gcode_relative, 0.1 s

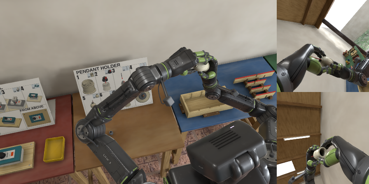R 400 -78 540, -31 72 62, 61 -35 72, 28, tips 15 25 124, 25 68 126, 6 67 125, -10 43 55, -22 42 51. L 388 -53 564, 34 -72 -61, 1 65 -76, 33, tips 18 -21 125, 24 -69 126, 6 -68 125, -10 -43 56, -22 -42 51. Base. Camera -99 252 1137, 59 -10 -80, -22 -97 -4

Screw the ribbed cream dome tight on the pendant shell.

T1 G91 G1 X-0.5 Y-0.5 Z-0.5 A-1.4 B4.0 C3.4 S12.6
T2 G91 G1 X0.0 Y0.0 Z0.0 A0.0 B0.0 C0.0 S17.5
